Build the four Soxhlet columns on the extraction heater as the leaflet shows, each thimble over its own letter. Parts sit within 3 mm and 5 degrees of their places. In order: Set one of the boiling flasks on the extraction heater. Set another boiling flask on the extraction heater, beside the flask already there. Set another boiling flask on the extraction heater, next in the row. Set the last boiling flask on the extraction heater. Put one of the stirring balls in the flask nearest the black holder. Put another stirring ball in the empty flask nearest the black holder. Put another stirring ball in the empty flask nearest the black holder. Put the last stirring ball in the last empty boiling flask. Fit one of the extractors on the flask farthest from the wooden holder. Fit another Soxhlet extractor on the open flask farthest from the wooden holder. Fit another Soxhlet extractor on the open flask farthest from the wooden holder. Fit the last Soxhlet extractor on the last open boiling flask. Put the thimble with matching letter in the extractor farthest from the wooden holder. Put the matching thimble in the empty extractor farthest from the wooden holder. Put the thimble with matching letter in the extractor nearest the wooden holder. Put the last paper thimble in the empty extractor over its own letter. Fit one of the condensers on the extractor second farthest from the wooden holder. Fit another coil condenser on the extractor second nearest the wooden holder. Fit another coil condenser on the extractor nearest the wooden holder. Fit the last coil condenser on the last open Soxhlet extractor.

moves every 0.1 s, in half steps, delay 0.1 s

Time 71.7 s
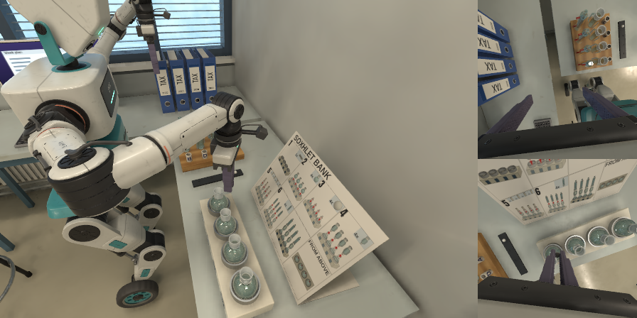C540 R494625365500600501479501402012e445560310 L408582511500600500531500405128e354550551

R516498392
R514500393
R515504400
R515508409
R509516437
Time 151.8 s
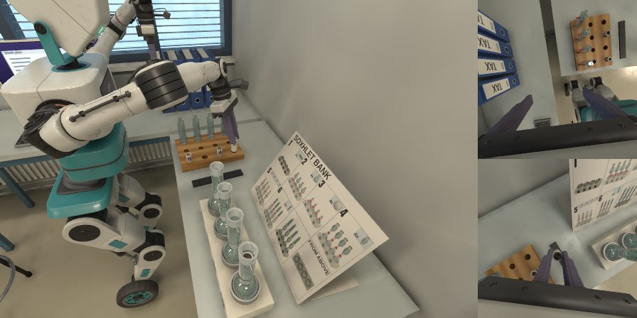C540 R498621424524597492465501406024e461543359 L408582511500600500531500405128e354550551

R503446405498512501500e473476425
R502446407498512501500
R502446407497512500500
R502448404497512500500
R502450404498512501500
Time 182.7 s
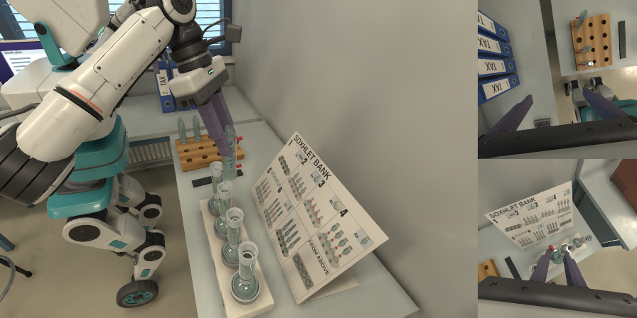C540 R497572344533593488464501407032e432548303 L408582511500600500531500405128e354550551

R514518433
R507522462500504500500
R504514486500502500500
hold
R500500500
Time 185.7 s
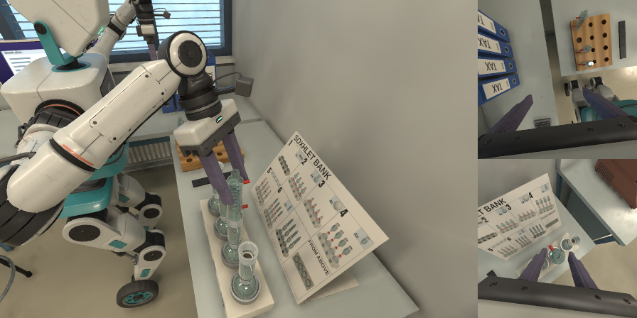C540 R500586329531594484454500411056e428558297 L408582511500600500531500405128e354550551

R500432506499496498500
R499412511499492498500
R497412524499486498500
R495426541499480498500
R493462566499476498500e507462523
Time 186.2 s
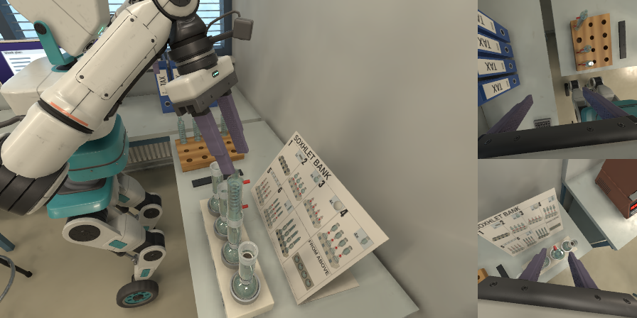C540 R499566333534593486462500408056e431549302 L408582511500600500531500405128e354550551

R491500589499474498500
R492522601500474497500
R492530604502472499500
R490532606502470499500
R490534608502470499500e518486524
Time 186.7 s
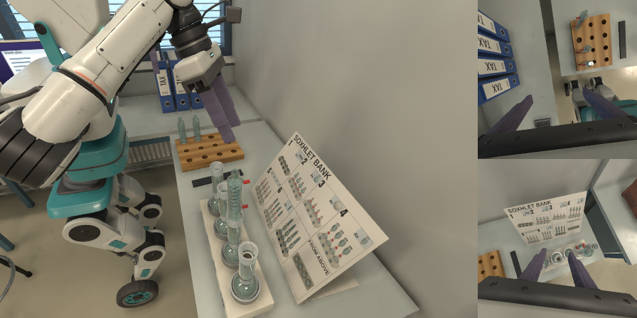C540 R497568358538592494486499401056e434543307 L408582511500600500531500405128e354550551

R490536608502470499500
R490536606502470499500
R490538606503470497500
R490538606503470497500
R490538606502470499500e528486545
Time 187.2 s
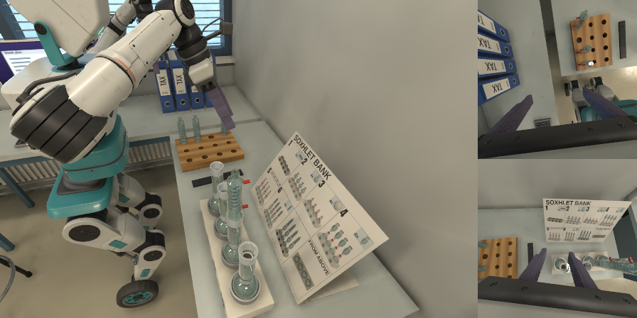C540 R495578387540592505514500401056e441539316 L408582511500600500531500405128e354550551

R490538606502470499500
R490540606503472497500
R490540606503472497500
R490538606503470497500
R490538606503470497500e529500562
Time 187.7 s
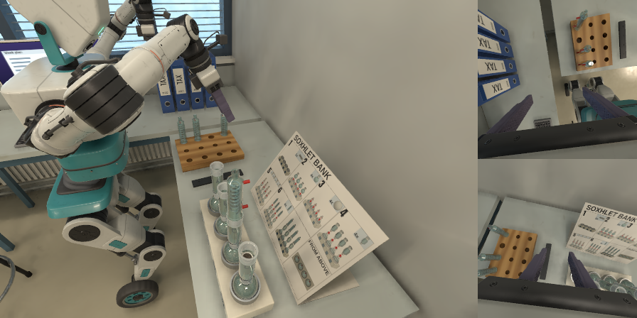C540 R492588415538591516540500408056e450537330 L408582511500600500531500405128e354550551

R490540606503470497500e526502565
R492540604503470497500e527508569
R492538604503470497500
R492536604503470497500
R490536606503470497500
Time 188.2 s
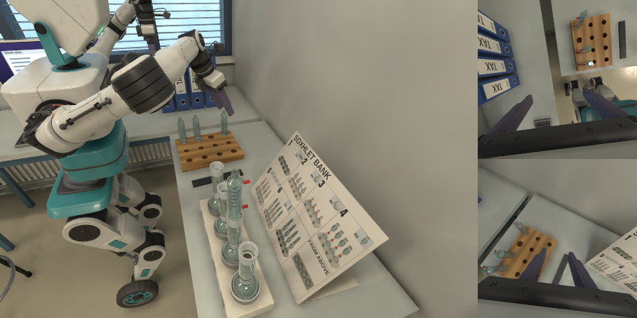C540 R489599444533590527564500423056e457538349 L408582511500600500531500405128e354550551

R490536606503472497500
R490536606503472497500
R493536606503470497500
R493536606504470499500
R492536604504472499500e498536581
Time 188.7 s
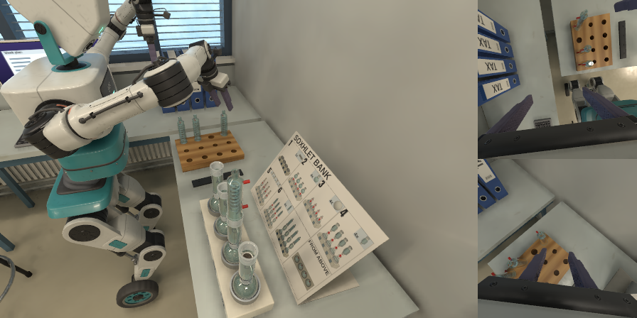C540 R487609473525589537583500444056e462546371 L408582511500600500531500405128e354550551

R491538597503478497500e491534579
R493540585503482497500e488536573
R498538559503490497500
R502532533
R503516513
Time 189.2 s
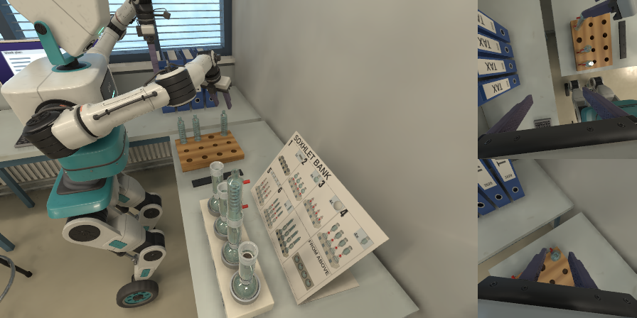C540 R484620494519589542591500458056e460556391 L408582511500600500531500405128e354550551

R503504503502500499500
hold
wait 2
R502500499
hold
hold
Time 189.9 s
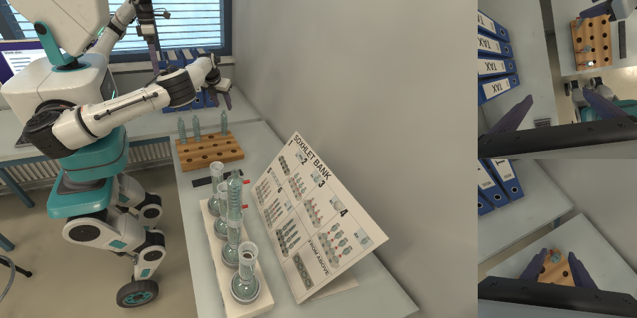C540 R485621495520588543591500458056e460557393 L408582511500600500531500405128e354550551

hold
R500514500
R500530500
R500548500
R500560500
R500560500
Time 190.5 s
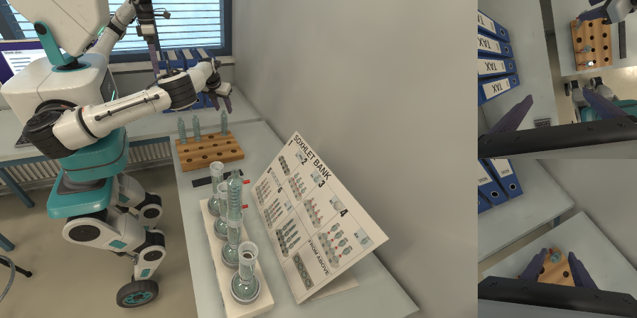C540 R485627495520588542591500458056e460560393 L408582511500600500531500405128e354550551

R500548500
R500534500
R497524500
R500512500
hold
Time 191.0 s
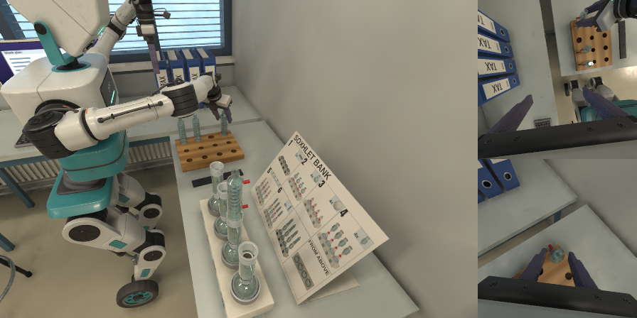C540 R485639495520588542591500458056e461566393 L408582511500600500531500405128e354550551

hold
R498500501500500500460
R500500500500500500460
R500500500500500500460
hold
R500500500500500500460
R500500500500500500468
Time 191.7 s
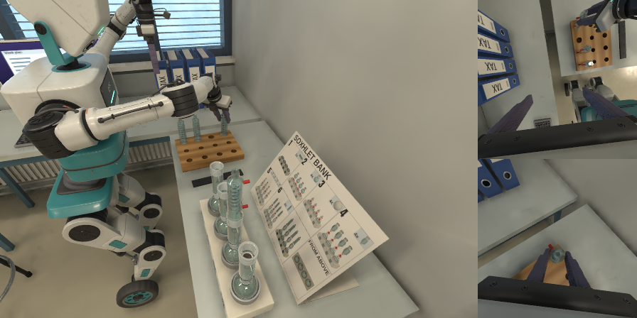C540 R485639495520588543591500458032e461566393 L408582511500600500531500405128e354550551

hold
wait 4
R500484500
R499466498
R501448492
R502440477500504500500
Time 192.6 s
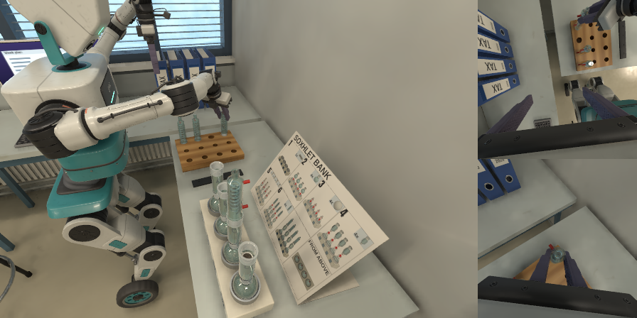C540 R484634495520588543591500458032e461564393 L408582511500600500531500405128e354550551

R505436451500514500500
R505440425498524501500
R507444410498528501500
R508450404498532501500
R508452401498534501500e493448427
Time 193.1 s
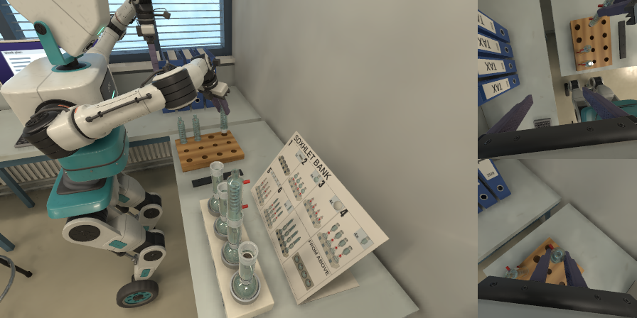C540 R486618478527588539582500442032e463552379 L408582511500600500531500405128e354550551

R508454401498534501500e487450429
R508452401498534501500
R508452401498534501500
R508452401498536501500
R508452401498536501500
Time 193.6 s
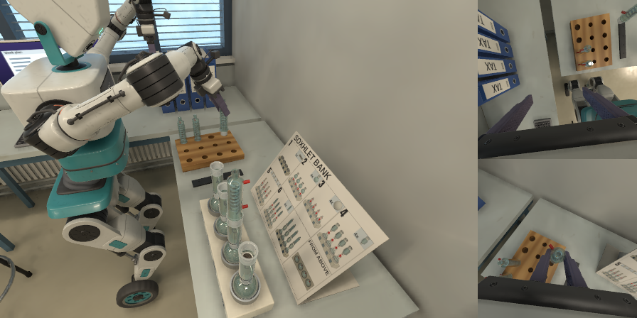C540 R487605451538588528559501420032e459540359 L408582511500600500531500405128e354550551

R508452401497534500500
R508452401497534500500e471474438
R508452401498534501500e469476439
R507452400498536501500
R508452399500536500500
